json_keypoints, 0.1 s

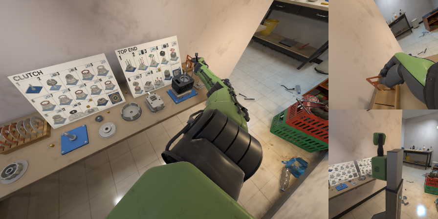R 473 -823 99, 88 -30 -37, -34 -94 -5, 0, tips 15 40 124, 23 50 126, 8 51 125, -10 34 65. Base. Head -49 54. Camera 98 -55 577, 38 -44 -81, -75 -66 0
{"arm": {"points": [367.8, -786.9, 143.7, 476.5, -813.6, 99.4, 469.6, -832.3, 98.4], "thumb": [14.7, 40.1, 123.8], "index": [22.8, 50.5, 125.7], "middle": [7.9, 51.2, 124.8], "ring": [-9.7, 34.0, 64.7]}, "base": [0.0, 0.0, 0.000], "head": [-0.850, 0.950]}

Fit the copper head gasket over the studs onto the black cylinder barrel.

{"arm": {"points": [367.8, -787.5, 157.3, 476.5, -814.0, 112.8, 469.7, -832.7, 111.7], "thumb": [18.1, 65.2, 112.2], "index": [19.8, 37.0, 119.8], "middle": [5.2, 40.0, 118.8], "ring": [-9.7, 34.3, 64.2]}, "head": [-0.848, 0.950]}
